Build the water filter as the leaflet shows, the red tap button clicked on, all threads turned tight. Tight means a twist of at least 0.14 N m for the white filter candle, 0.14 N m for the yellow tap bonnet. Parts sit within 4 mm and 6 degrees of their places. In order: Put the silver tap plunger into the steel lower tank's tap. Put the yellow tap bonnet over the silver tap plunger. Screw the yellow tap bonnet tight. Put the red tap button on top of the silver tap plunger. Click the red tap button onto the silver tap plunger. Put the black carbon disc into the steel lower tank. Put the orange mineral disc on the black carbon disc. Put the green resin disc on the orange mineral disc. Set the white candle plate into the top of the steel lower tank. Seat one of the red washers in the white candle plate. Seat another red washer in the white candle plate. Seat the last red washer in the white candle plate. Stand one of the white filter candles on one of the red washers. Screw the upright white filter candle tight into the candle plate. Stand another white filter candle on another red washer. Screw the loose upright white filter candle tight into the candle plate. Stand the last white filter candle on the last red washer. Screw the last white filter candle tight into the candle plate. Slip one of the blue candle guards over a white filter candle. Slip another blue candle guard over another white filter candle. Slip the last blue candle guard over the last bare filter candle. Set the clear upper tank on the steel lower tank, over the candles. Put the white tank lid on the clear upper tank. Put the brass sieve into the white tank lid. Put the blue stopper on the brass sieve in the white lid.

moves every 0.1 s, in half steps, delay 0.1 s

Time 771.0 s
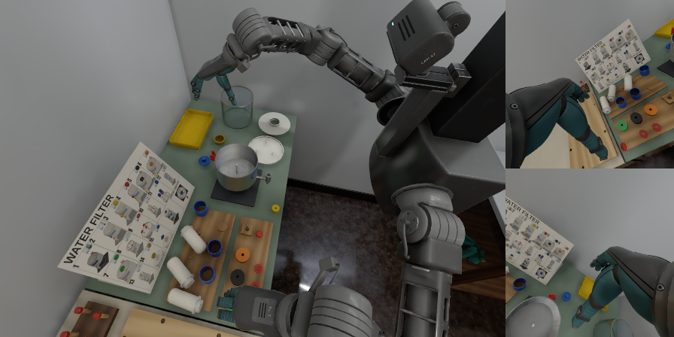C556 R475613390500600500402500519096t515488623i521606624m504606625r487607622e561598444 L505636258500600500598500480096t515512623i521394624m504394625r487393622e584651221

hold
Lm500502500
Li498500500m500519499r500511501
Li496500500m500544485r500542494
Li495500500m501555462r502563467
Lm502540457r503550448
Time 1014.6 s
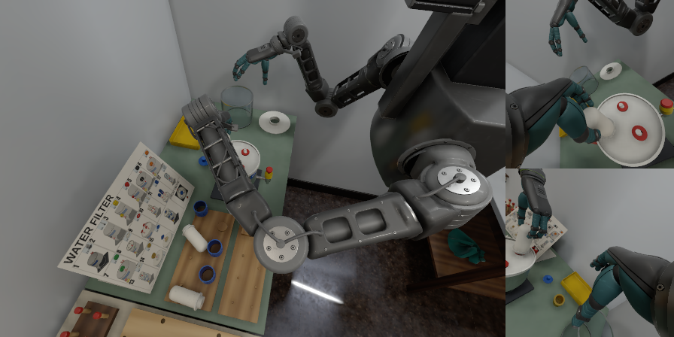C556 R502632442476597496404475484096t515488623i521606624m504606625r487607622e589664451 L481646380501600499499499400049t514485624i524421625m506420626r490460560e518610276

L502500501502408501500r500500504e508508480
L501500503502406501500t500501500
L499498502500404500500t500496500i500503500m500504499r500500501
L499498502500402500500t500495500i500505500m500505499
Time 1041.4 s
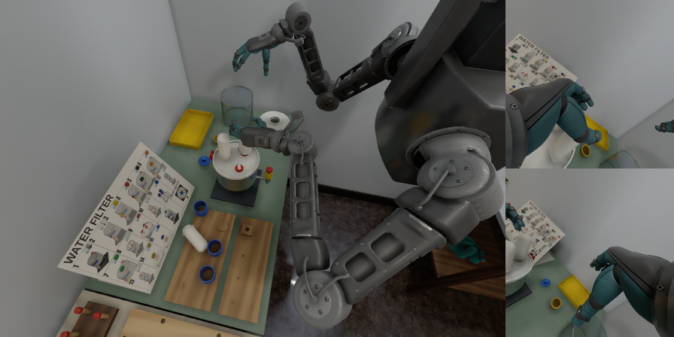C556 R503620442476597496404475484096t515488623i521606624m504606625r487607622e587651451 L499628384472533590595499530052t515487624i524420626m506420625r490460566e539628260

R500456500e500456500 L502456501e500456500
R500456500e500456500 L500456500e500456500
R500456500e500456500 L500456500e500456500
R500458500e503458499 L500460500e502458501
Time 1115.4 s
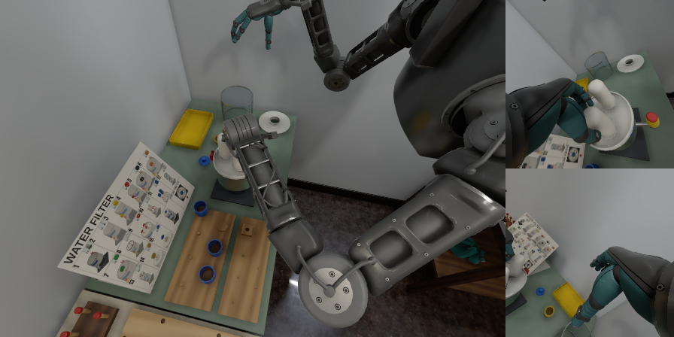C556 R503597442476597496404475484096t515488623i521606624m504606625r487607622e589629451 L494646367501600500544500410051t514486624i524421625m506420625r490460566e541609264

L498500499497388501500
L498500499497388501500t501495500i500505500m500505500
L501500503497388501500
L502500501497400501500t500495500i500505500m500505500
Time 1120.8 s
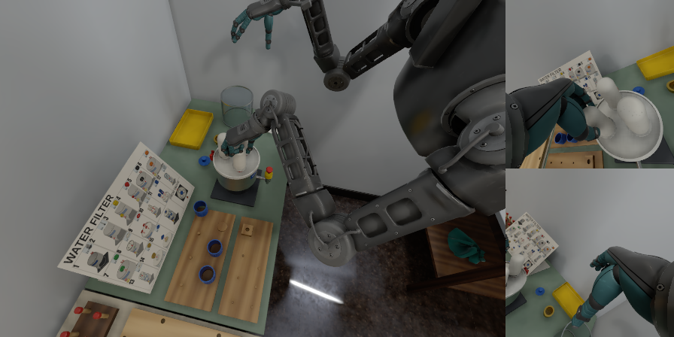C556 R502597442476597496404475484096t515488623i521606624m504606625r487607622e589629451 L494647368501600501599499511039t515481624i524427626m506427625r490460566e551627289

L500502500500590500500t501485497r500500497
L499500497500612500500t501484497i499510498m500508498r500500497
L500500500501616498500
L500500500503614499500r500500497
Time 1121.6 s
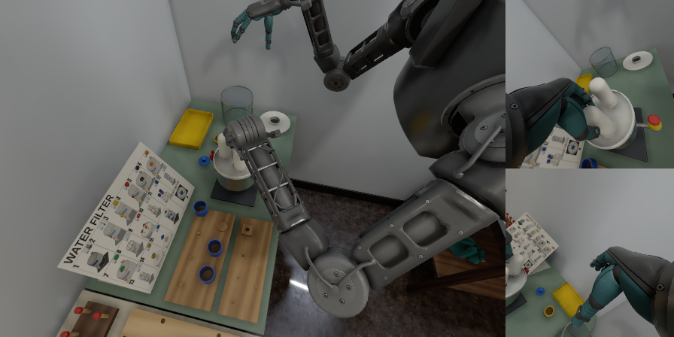C556 R503597442476597496404475484096t515488623i521606624m504606625r487607622e589629451 L494648367500600499517499401037t515480624i524428625m506428625r490459558e539609266

L498498499501610498500r500499499
L500498500501610498500
L502498501501614498500t497485497m500507498r500499499
L502498501503618499500
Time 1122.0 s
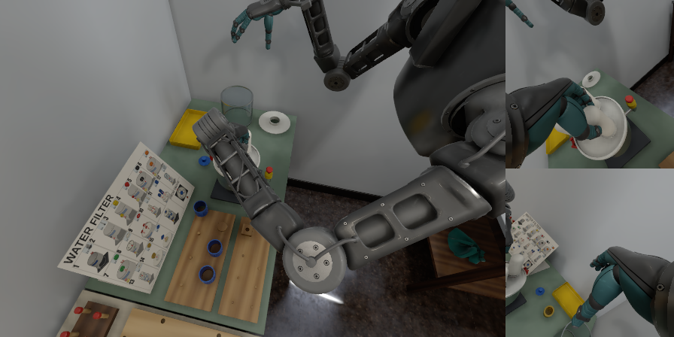C556 R502597442476597496404475484096t515488623i521606624m504606625r487607622e589629451 L494648367501600499443500418037t520480625i524428625m506428625r490458557e528601277

L501498503503618499500t493484496m500506498r500499499
L500498504500594500500
L498498506500550500500t491486497i499504500m500507498
Lt489488497i500502500m500509497
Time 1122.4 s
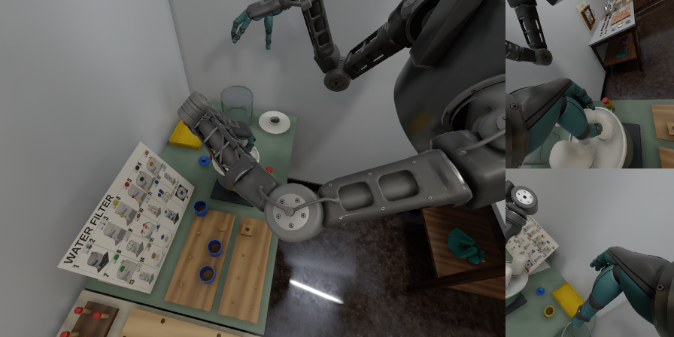C556 R502597442476597496404475484096t515488623i521606624m504606625r487607622e589629451 L494647367501600500406501467030t522476624i524433625m506428625r490457556e522597293

hold
Lt488491498m501508498
L499502508t494495499i500501500m501504499
Lt500499500i499500500m499500500
Lt500502500i500497500m499498500
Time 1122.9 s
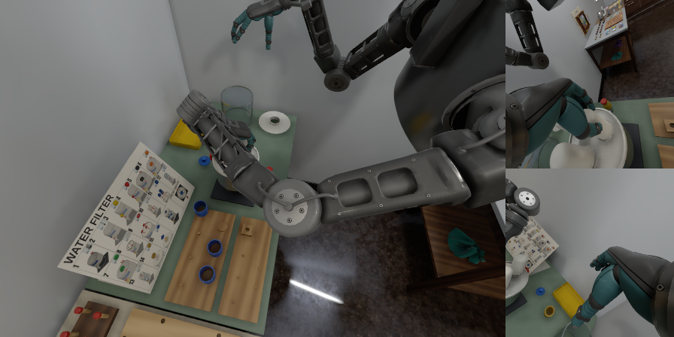C556 R503597442476597496404475484096t515488623i521606624m504606625r487607622e589629451 L494647367502600500405502467031t523476624i524433625m506427625r490457556e522597293

Lt499504500i500495500m499496500
Lt496509500i500488500m500492500r500501502
Lt493510500i499488500m501493500r500502506
Lt492508500i500492500m501497500r500502508
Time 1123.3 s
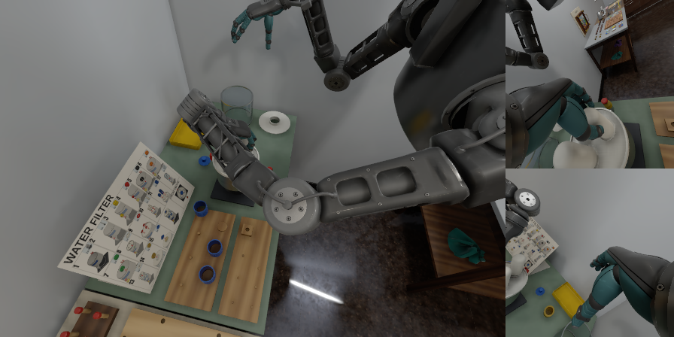C556 R502597442476597496404475484096t515488623i521606624m504606625r487607622e589629451 L494647368501600500405501468046t521483624i524424625m505421625r490458557e522597293

Lt495503500i500498500r500502506
Lt498499500i500501500r500501504
hold
Lr500500502
hold
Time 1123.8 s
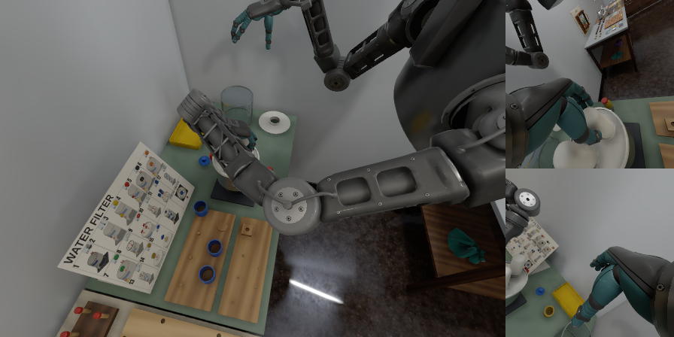C556 R502597442476597496404475484096t515488623i521606624m504606625r487607622e589629451 L494647368501600500405501467052t515487624i524420625m506419625r490460566e522597293

hold
hold
hold
L500502500
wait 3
L500482500
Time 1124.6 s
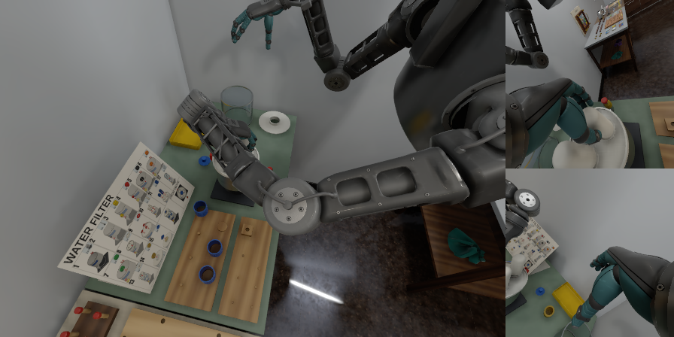C556 R502597442476597496404475484096t515488623i521606624m504606625r487607622e589629451 L494648367501600500405501467052t515487624i524420625m506419625r490460566e522597293

L500466500e492484493
L498464499
L501474498
L502484501
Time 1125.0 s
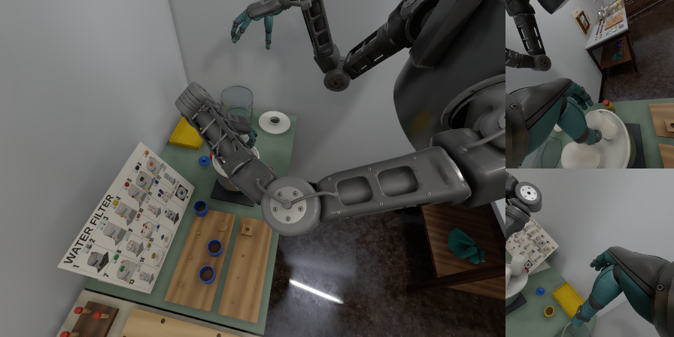C556 R502597442476597496404475484096t515488623i521606624m504606625r487607622e589629451 L494641367501600500405501467052t515487624i524420625m506419625r490460566e521594292

hold
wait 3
Lt500503501i500496501m500499500r500500501
Lt499511502i499488502m500492501r500501514
Lt500519500i498482500m499483501r498492537
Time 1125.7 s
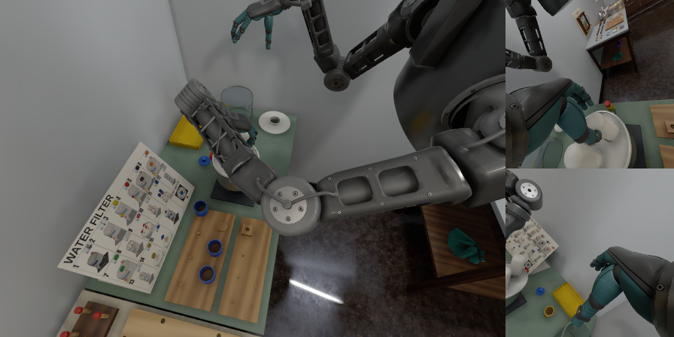C556 R502597442476597496404475484096t515488623i521606624m504606625r487607622e589629451 L494640368501600500405501467056t515489625i524417626m506419625r490460567e521594292

Lt500521498i498483498m498478500r497456553
Li498487498m498483499r497439540
Lr498449516
Lr501473500
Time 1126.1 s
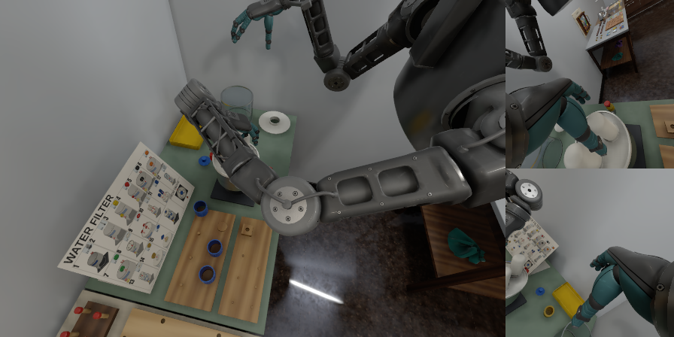C556 R502597442476597496404475484096t515488623i521606624m504606625r487607622e589629451 L494641368501600500405501467096t515511623i521396624m504395626r487412624e521594292

Lt500501500i500499500r501488498
L498498499500498500500t500495501i500508501m500505499r501502498
L488488493500490500500t500489501i500516501m500512499r500509499
L476476484500480500500t500486501i500514501m500512500r500510499
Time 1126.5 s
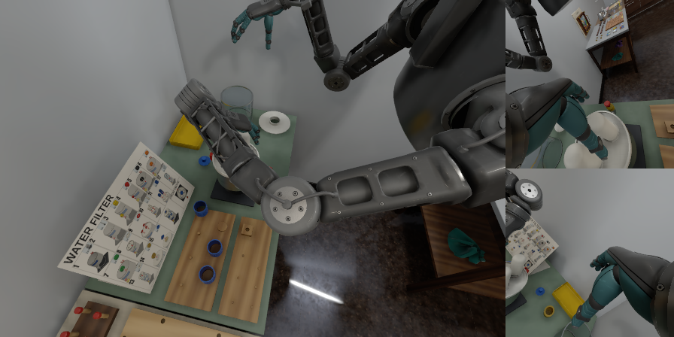C556 R502597442476597496404475484096t515488623i521606624m504606625r487607622e589629451 L494640367501600500406501466096t515510624i521400625m504397625r488399622e521594292

L462474476500470500500t500489501i500510500m500513501r500512500
L451480472500464500500m500506500r500505500
L446490468499462502500m500505500r500505500
L444498467499462502500t500498498m500503500
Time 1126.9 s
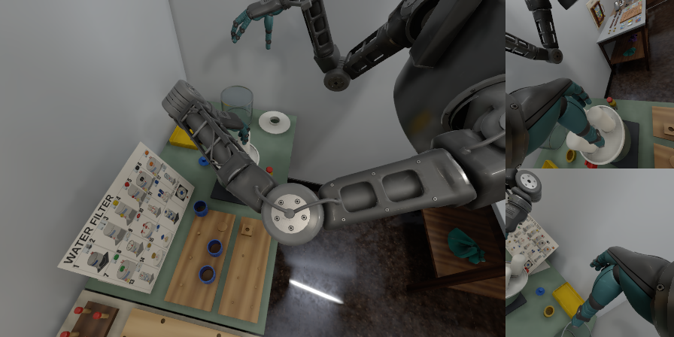C556 R502597442476597496404475484096t515488623i521606624m504606625r487607622e589629451 L485636363501600500415501447069t515496626i521413625m504411625r488411622e521592286

L446508468500462500500t500504499i500502500m500502500
L450514470502460501500t500497500i500505500m500504500r500501500
L453524471501460503500t500499500i500501500m500501500
L456530474499460502500t500491500i500503500m500502500
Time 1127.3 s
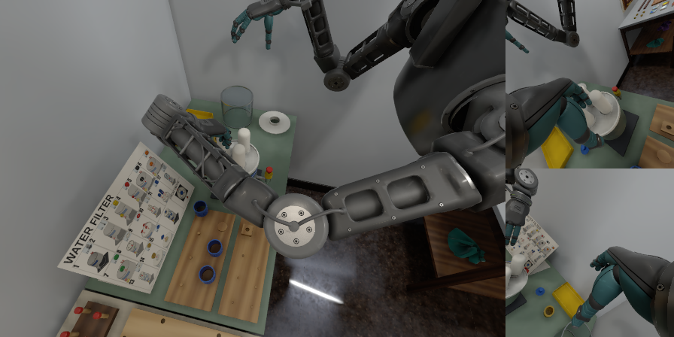C556 R502597442476597496404475484096t515488623i521606624m504606625r487607622e589629451 L475637356500600501433501425065t515496625i521417625m504415625r488413621e522593282

L461534478500462500500t500498500i500497500m500499500
L465538480500462500500e511508478
L468542479499460502500
L471544480499460502500m500499500
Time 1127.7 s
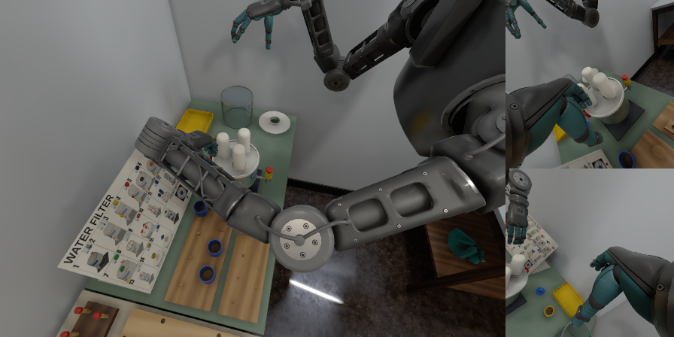C556 R502597442476597496404475484096t515488623i521606624m504606625r487607622e589629451 L467645351500600500457500410063t515492625i521414626m504414625r488413621e524595278

L475548486500462500500
L477548487502462501500
L479550488499460502500
L483550489499460502500
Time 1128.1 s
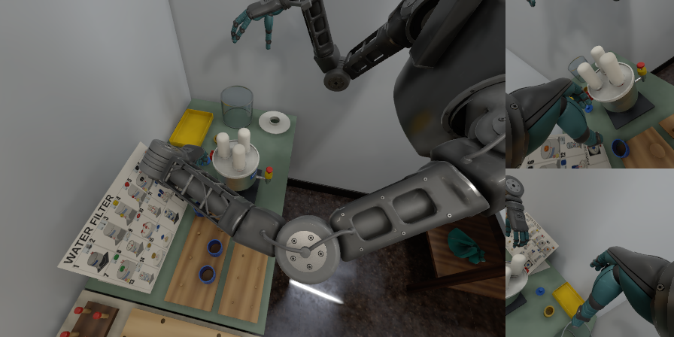C556 R502597442476597496404475484096t515488623i521606624m504606625r487607622e589629451 L461654348500600500484500401064t515493625i521414625m504414625r488413621e528599275

L484554492499462502500
L486554492500462500500
L488554491500460500500
L488556491501460503500
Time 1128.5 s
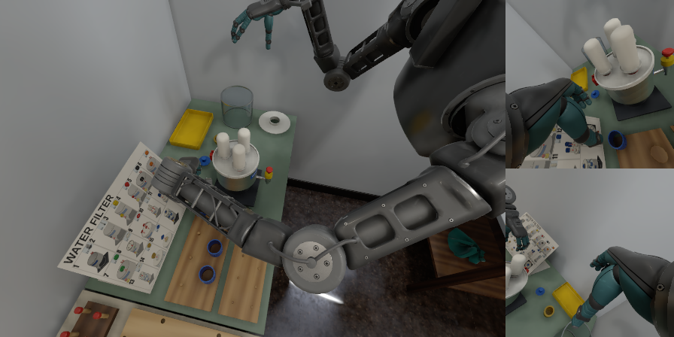C556 R502597442476597496404475484096t515488623i521606624m504606625r487607622e589629451 L458665346500600500512500401064t515493625i521414625m504414625r488413621e531604273

L490558494501462503500
L493558497500462500500e513516499
L493558497500462500500e513514501
L493562495499460502500
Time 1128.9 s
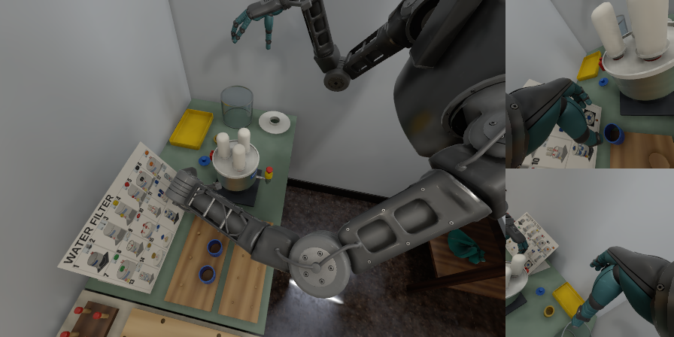C556 R502597442476597496404475484096t515488623i521606624m504606625r487607622e589629451 L456677345500600500539500408064t515493625i521414625m504414625r488413621e534607272

L495564496499462502500
L498562499500464500500
L498554499500468500500
L498548499500472500500
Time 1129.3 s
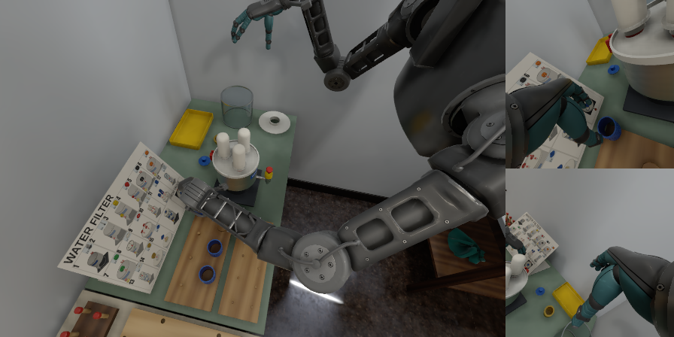C556 R502597442476597496404475484096t515488623i521606624m504606625r487607622e589629451 L455690345500600500562500421064t515493625i521414625m504414625r488413621e537612275

L499542497499476502500
L500534500499482502500
L500520500500490500500
L498506499500496500500
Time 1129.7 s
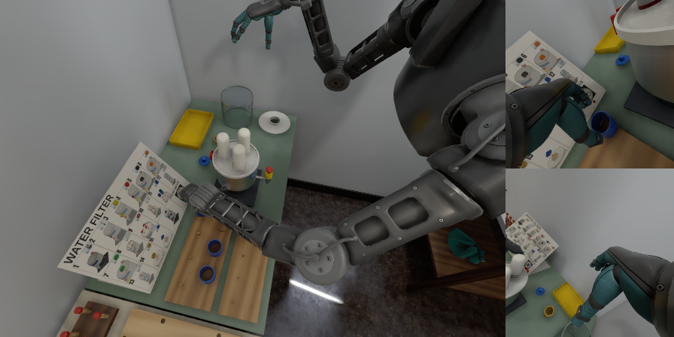C556 R503597442476597496404475484096t515488623i521606624m504606625r487607622e589629451 L455698344499600499573500432064t515493625i521414625m504414625r488413621e539615278

L498500499
hold
L502502501
L504508501501500498500
